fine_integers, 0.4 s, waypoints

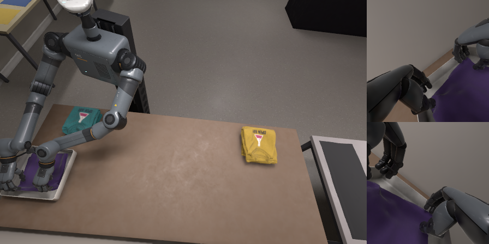R 764 -190 49, 29 15 -95, 90 30 32, 31, tips 17 23 123, 26 70 125, 6 71 124, -15 71 121. L 709 -45 72, 14 -8 -99, -98 -14 -13, 24, tips 17 -26 124, 25 -67 125, 6 -67 124, -14 -68 121. Base. Camera 659 630 1085, -49 -10 -87, -32 94 7
76386,-18973,4917,17107,24083,4380,3060,1654,2339,12336,2566,7039,12457,560,7060,12438,-1471,7071,12076,70905,-4522,7212,-23320,20430,-2437,2437,1677,-2650,12354,2537,-6730,12459,560,-6743,12421,-1443,-6763,12073,0,0,0

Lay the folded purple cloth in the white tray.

76757,-18699,5414,16894,23457,5105,4488,1650,1610,12335,2637,7659,12458,560,7729,12441,-1541,7741,12080,69660,-3827,9530,-22965,20600,-2479,2535,1689,-2626,12357,2509,-6736,12459,560,-6745,12421,-1417,-6769,12069,0,0,2
